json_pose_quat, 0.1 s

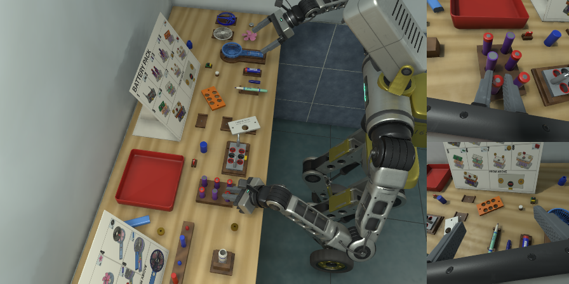R 458 -300 231, 76 30 -57, 37 -93 0, 110. L 491 279 69, 74 -27 -62, -34 -94 0, 18. Base. Camera 428 859 1224, 10 -55 -83, -99 -17 -1
{"right": {"position": [0.458, -0.300, 0.231], "rotation": [0.086, -0.870, -0.170, -0.455], "gripper": 0.110}, "left": {"position": [0.491, 0.279, 0.069], "rotation": [0.075, 0.885, -0.158, 0.432], "gripper": 0.018}, "base": [0.000, 0.000, 0.000]}

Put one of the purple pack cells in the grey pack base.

{"left": {"gripper": 0.009}}
